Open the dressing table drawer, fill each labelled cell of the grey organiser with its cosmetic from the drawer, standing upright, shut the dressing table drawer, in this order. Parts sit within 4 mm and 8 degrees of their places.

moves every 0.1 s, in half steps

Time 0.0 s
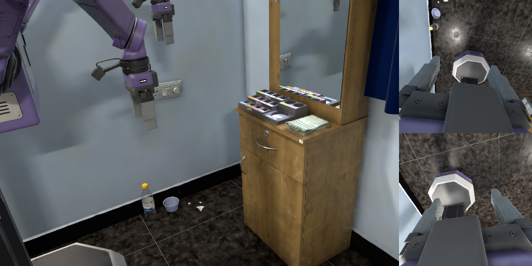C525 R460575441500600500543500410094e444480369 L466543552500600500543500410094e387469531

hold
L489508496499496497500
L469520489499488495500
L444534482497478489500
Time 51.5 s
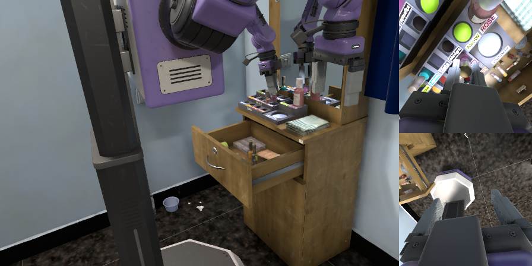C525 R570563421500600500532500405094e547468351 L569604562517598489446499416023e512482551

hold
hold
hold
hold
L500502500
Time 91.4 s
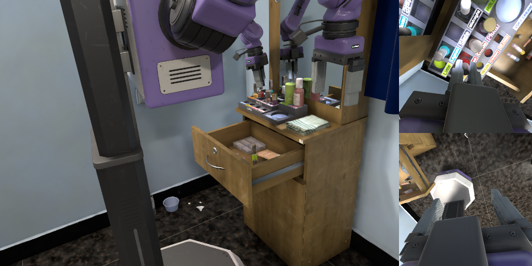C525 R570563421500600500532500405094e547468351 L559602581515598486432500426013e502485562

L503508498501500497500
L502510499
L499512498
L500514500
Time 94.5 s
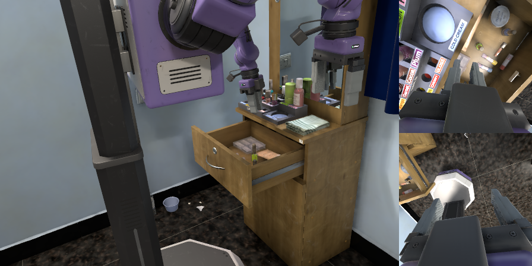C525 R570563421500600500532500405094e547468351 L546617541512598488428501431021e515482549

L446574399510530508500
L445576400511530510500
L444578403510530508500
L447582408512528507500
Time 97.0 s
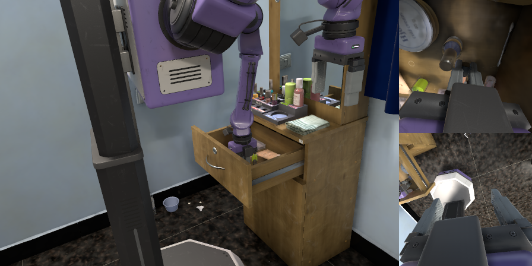C525 R570563421500600500532500405094e547468351 L528663510500600500408500460014e535524510

hold
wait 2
L504490502497494495500e500490522
L508478505494488487500e500478543
L515462509493482478500e497472564
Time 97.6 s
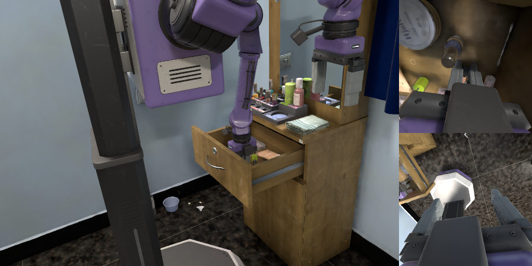C525 R570563421500600500532500405094e547468351 L529661510503600498410502457014e535523513

L520454513490478470500e492466576
L527446516488474467500e486464585
L528446518487472465500
L529444519487472465500
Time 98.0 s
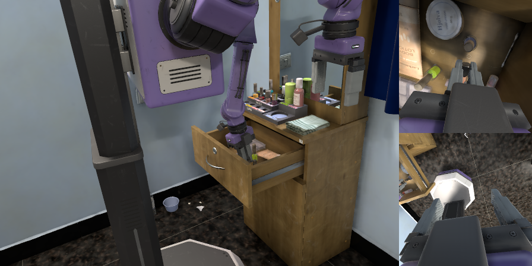C525 R570563421500600500532500405094e547468351 L533652513522597494419515444014e533516527

L528446520486474464500
L527444523486474464500
L528446525486474464500
L528446525489472464500
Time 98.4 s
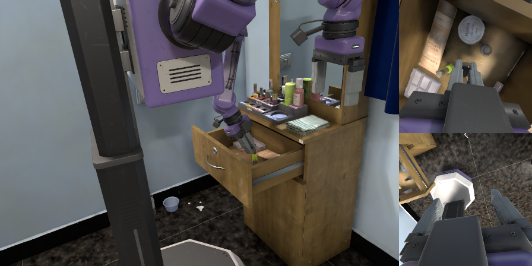C525 R570563421500600500532500405094e547468351 L538642517544589492434526430014e528513540

L527446527489472464500
L527444527489472464500
L527444530487472465500e463496553
L525446531487474465500
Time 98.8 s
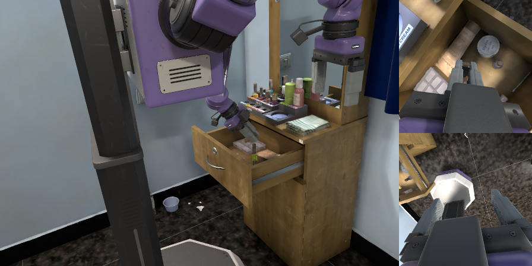C525 R570563421500600500532500405094e547468351 L543632521563577495453533418014e523511549

L525446534487474465500
L526446536488474463500
L526446536488472463500
L524448537488472463500
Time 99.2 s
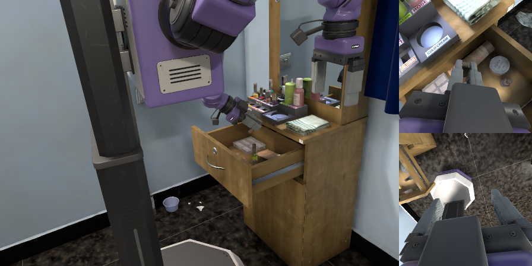C525 R570563421500600500532500405094e547468351 L548623528579562502475534409014e517511556

L522448538489472464500
L522450541489472464500
L523450542487472465500
L521452544487472465500
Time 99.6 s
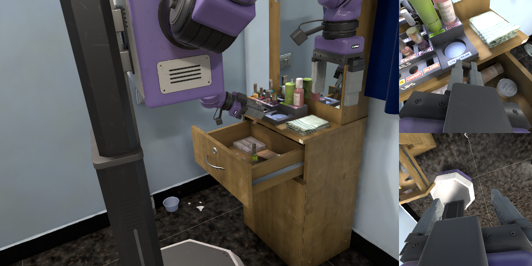C525 R570563421500600500532500405094e547468351 L551614535589544513499530405014e512513560

L521452546489474464500
L519456547489474464500
L519458552489474464500
L518462553487472465500
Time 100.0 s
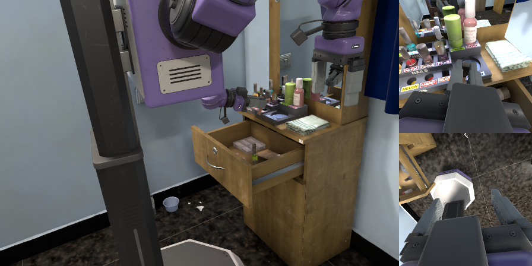C525 R570563421500600500532500405094e547468351 L555605543593525525520521404014e508515564

L517466556489472464500e480524513
L517476558489472464500e480534510
L514490558490474466500
L508508545490478473500
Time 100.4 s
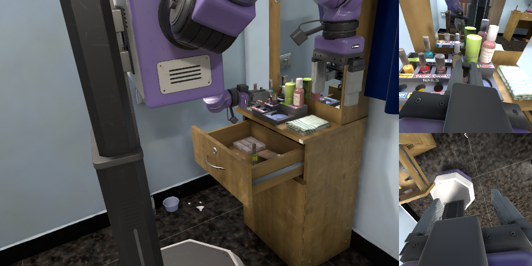C525 R570563421500600500532500405094e547468351 L558601553591508540539508408014e505520566

L505520530491484479500
L502520513494490487500
hold
hold
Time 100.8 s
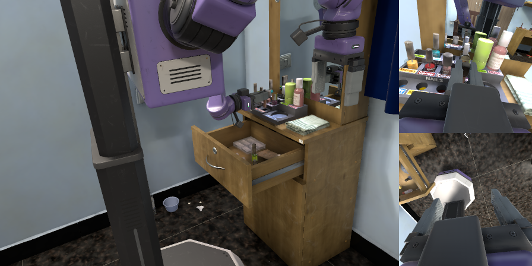C525 R570563421500600500532500405094e547468351 L559604557588500547547500412014e505526564

hold
hold
L502502499
L502506499503502501500
L502510499
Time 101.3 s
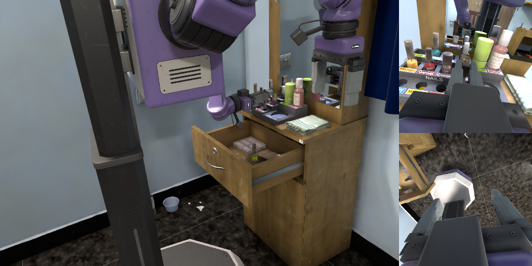C525 R570563421500600500532500405094e547468351 L559604557589500546546500411014e506527564

L500512500
L499514498
L499514498
L500514500
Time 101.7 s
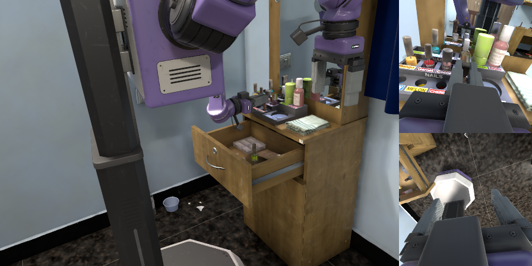C525 R570563421500600500532500405094e547468351 L559607557589500546546501411014e506529563

L500514500
L500514500500500500510
L500510500
L500506500
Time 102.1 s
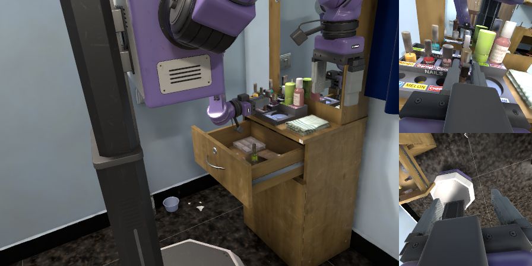C525 R570563421500600500532500405094e547468351 L559609557589500546546501411024e507531562

hold
hold
hold
L478494488499500503500
L459490477499504506500
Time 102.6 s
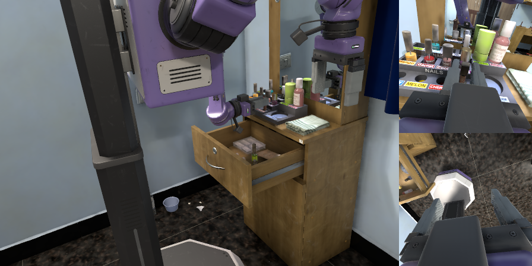C525 R570563421500600500532500405094e547468351 L557609556589501546546501411024e507531562

L448490467498512516500
L454494466499518524500
L461502466500522533500
L464508466500524536500
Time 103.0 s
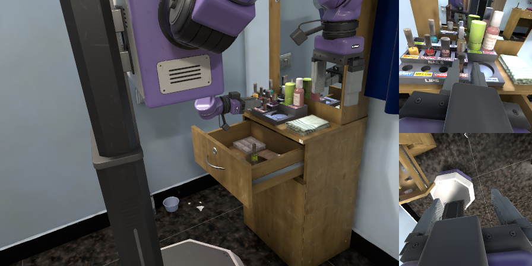C525 R570563421500600500532500405094e547468351 L549608550592515536535507407024e505525565

L468512466498526537500
L468514466498526537500
L472520464498526537500
L473524463498526537500e509456496
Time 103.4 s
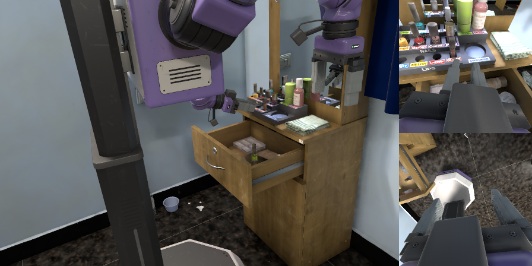C525 R570563421500600500532500405094e547468352 L543611544591537521518512402024e506516565

L479532461498526537500e517464489
L485536462498526537500
L492540465498526537500
L498540468498526537500
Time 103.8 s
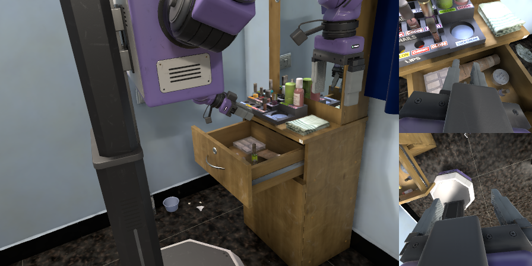C525 R570563421500600500532500405094e547467352 L541618537582557506499512401024e510509563

L503542472498526537500
L505542475498526537500
L507544478498526537500
L506544480497524540500
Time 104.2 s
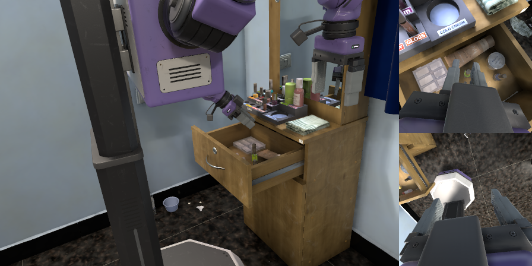C525 R570563421500600500532500405094e547467352 L542625533567573493481509402024e515504557

L508542483499524539500
L507540486498524537500
L505538490499522532500
L503532493499518527500
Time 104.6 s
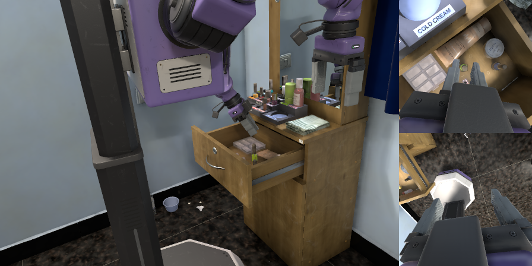C525 R570563421500600500532500405094e547467352 L543632530549586484466502406024e520502552

L501520497
L500508500
hold
hold
L499522498500504500500
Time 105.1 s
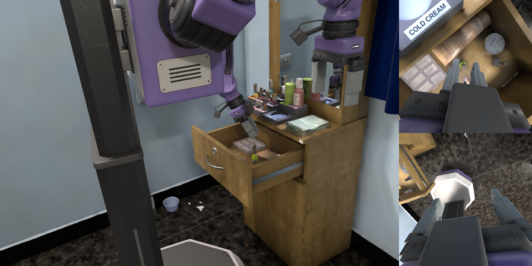C525 R570563421500600500532500405094e547467352 L543634530544588483463500407024e520502551

L499546498500506500500
L496564498
L497564499500504500500
L499554498
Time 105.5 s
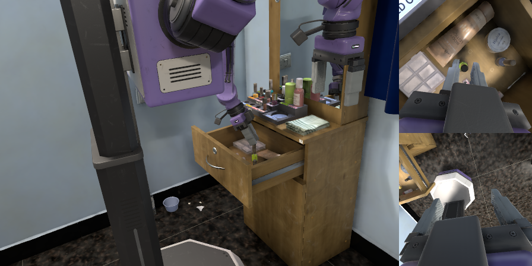C525 R570563421500600500532500405094e547467352 L543644530543588481461500408024e521512551

L500540500
L500522500
hold
hold
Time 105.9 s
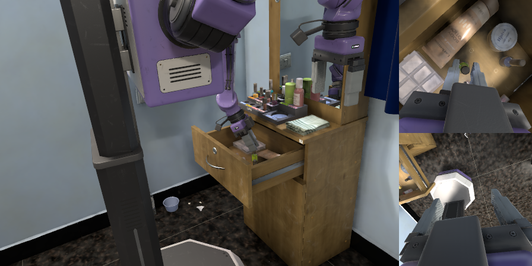C525 R570563421500600500532500405094e547467352 L543649530543588481460500408024e521517550

L500500500500500500476
hold
hold
hold
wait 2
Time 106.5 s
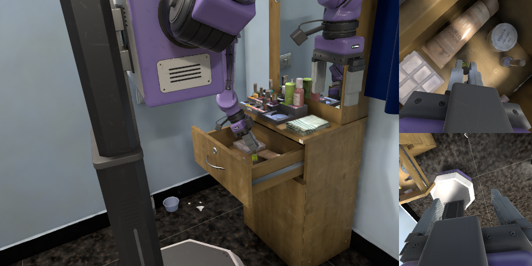C525 R570563421500600500532500405094e547467352 L543649530543588481460500408014e521517550

L498478501
L499452503500498500500
L503418508500496500500
L504398514500492500500
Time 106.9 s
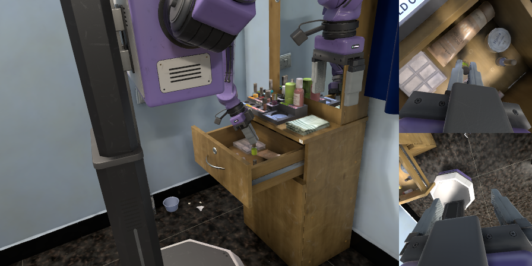C525 R570563421500600500532500405094e547467352 L543640531543588482461500408014e521510551

L508384523500488500500
L509380532500484500500
L511380543500480500500
L514384551500478500500e430388517
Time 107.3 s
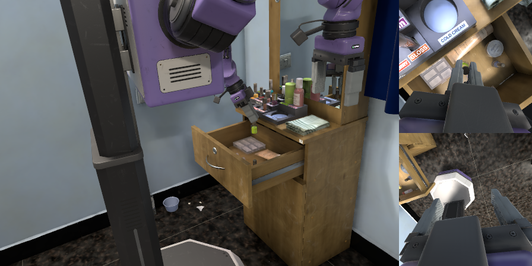C525 R570563421500600500532500405094e547467352 L544618537545588486471500404014e515489552

L518388560500478500500e418400517
L521394570500478500500
L525402579500478500500
L528410587500478500500
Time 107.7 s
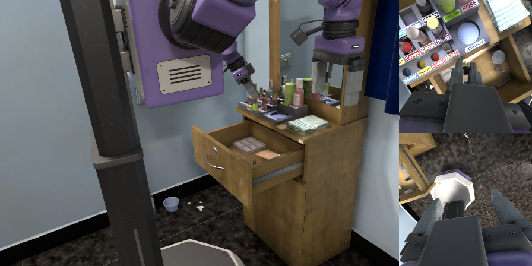C525 R570563421500600500532500405094e547468351 L548600549546588493484500401014e500472556

L532422596500478500500
L534432604500478500500
L539446611500480500500
L544460615500480500500
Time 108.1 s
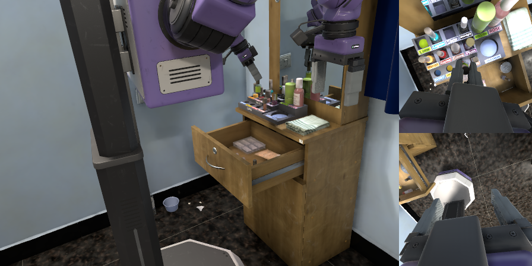C525 R570563421500600500532500405094e547468351 L554588567547588498497500400014e484469562

L546480618500478500500
L549498619500478500500
L545520614502480499500
L542538601502486499500
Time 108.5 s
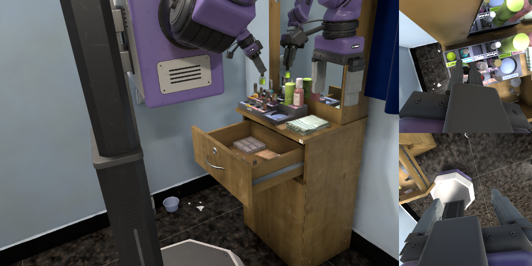C525 R570563421500600500532500405094e547468351 L563588588546589504509499400014e480478569

L531550573502490499500
L519552545
L509536518
hold
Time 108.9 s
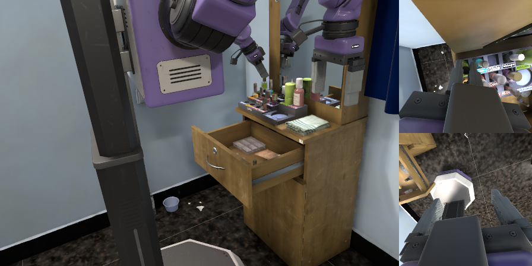C525 R570563421500600500532500405094e547468351 L566596596546588505513500401014e484489572

hold
L499500498
hold
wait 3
L501498497
